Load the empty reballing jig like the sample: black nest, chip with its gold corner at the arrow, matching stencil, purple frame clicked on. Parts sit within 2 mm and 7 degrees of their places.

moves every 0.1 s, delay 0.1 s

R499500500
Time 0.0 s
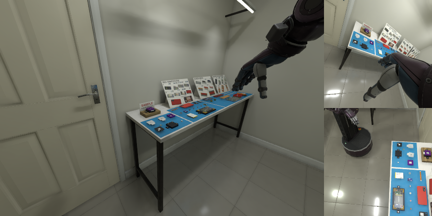C520 R569518337500600500485500599081t513490603i518589604m503590605r489590602l476588586e588503256

B501498501
B504493505
B509487509
B514480513
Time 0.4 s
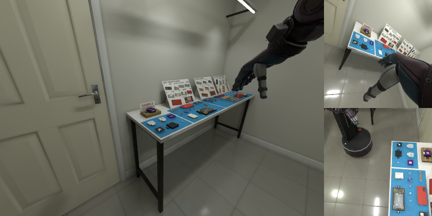C520 R569518337500600500485500599081t513490603i518589604m503590605r489590602l476588586e588503256

B518474518
B522468522
B526462526
R499500501 B529457530
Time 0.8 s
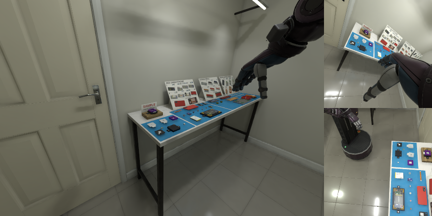C520 R569518338500600500485500599081t513490603i518589604m503590605r489590602l476588586e587503254

B532454533
B535450535
B537447537
B539445538
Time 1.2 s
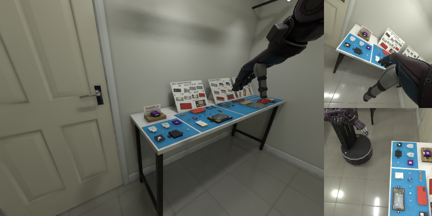C520 R569518337500600500485500599081t513490603i518589604m503590605r489590602l476588586e586503253

B540444539
B541443540
B541442541
B540443540
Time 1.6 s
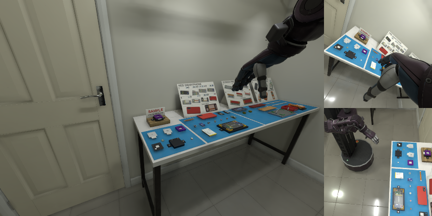C520 R569518337500600500485500599081t513490603i518589604m503590605r489590602l476588586e586503253

B540444539
B538446537
B536449536
B533452534
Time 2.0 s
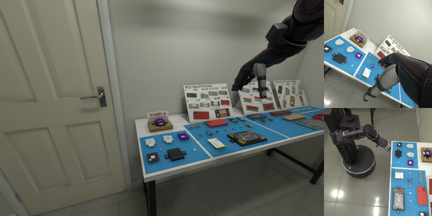C521 R569518337500600500485500599081t513490603i518589604m503590605r489590602l476588586e586503253

B530457530
B526462526
B523467523
B518473519
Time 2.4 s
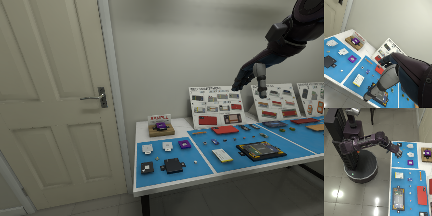C521 R569518337500600500485500599081t513490603i518589604m503590605r489590602l476588586e586503254

B515479515
B510485510
B505492506
hold
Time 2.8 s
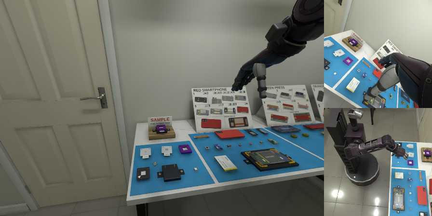C521 R569518337500600500485500599081t513490603i518589604m503590605r489590602l476588586e587503255

hold
hold
hold
hold
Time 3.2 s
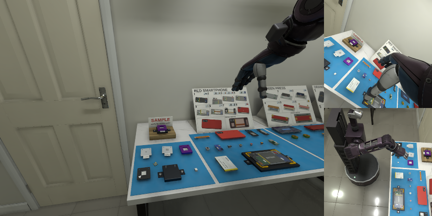C520 R569518337500600500485500599081t513490603i518589604m503590605r489590602l476588586e588503256

hold
hold
hold
Ri499500500m500490501r500495501l500499500
Ri497500500m500463490r500472498l501485506
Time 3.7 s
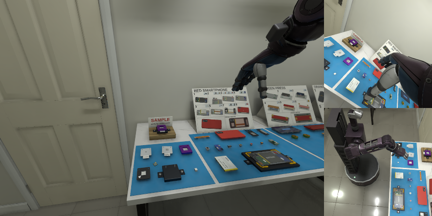C520 R569518337500600500485500599081t513490603i518589604m503589605r489590602l476588586e588503256

Ri496500500m501451469r501448478l504459500
Ri496500500m502464462r502454460l506448478
Rm501484472r501476459l504464462
Rm501496488
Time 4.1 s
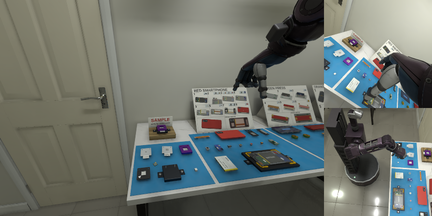C520 R569518337500600500485500599062t513490603i513589604m505539572r491535572l482537576e588503256

Rm500498494r500499494l500500485
Rm500500496r500500498l500500494
R500500500r500500497l501500496
R502501499l501500498
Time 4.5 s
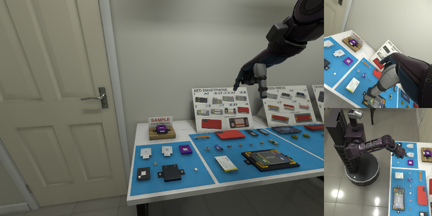C520 R569518337500600500485500599061t513489603i513589604m505537563r491534558l482533552e588503256

R507504499501501502500
R514507498501502504500
R520510497502503505500
R524515497502504506500
